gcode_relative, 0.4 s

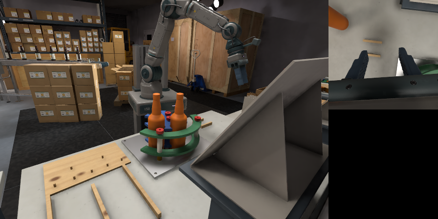R 551 272 329, 35 16 -92, 43 -90 1, 55. Base. Camera 1098 -338 470, -86 36 -36, 38 93 2

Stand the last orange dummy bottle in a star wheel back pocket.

G91 G1 X18.9 Y109.3 Z2.4 A1.5 B-2.6 C6.6 S54.6
